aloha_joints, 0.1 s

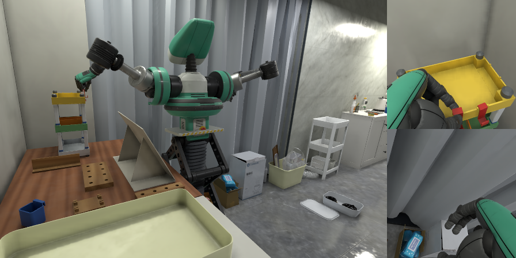R joints 65 137 -61 128 -85 47 -153, 303 -524 296, 1 0 -100, 91 -41 1, 36, tips 15 21 124, 24 73 126, 6 73 126, -10 40 66, -21 39 60. L joints 51 127 -36 130 -106 75 -53, 367 519 370, 51 2 -86, 6 -100 2, 0, tips 15 -35 124, 17 -55 126, 6 -45 63, -10 -43 56, -22 -42 51. Torso joints 273. Base. Camera -1011 601 479, 83 -50 -25, -51 -86 4
[0.892, 2.222, -0.630, 2.270, -1.852, 1.301, -0.932, 0.00, 0.015, -0.035, 0.124, 0.017, -0.055, 0.126, 0.006, -0.045, 0.063, -0.010, -0.043, 0.056, -0.022, -0.042, 0.051, 1.134, 2.385, -1.064, 2.233, -1.480, 0.826, -2.674, 0.38, 0.015, 0.021, 0.124, 0.024, 0.073, 0.126, 0.006, 0.073, 0.126, -0.010, 0.040, 0.066, -0.021, 0.039, 0.060, 0.273, 0.000, 0.000, 0.000]

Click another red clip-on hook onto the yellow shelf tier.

[0.793, 2.167, -0.539, 2.178, -1.782, 1.410, -1.015, 0.00, 0.018, -0.045, 0.121, 0.017, -0.045, 0.121, 0.006, -0.044, 0.063, -0.010, -0.042, 0.056, -0.021, -0.042, 0.051, 1.135, 2.386, -1.065, 2.233, -1.479, 0.825, -2.674, 0.37, 0.015, 0.022, 0.124, 0.024, 0.073, 0.126, 0.006, 0.073, 0.126, -0.010, 0.040, 0.065, -0.021, 0.039, 0.060, 0.273, 0.000, 0.000, 0.000]
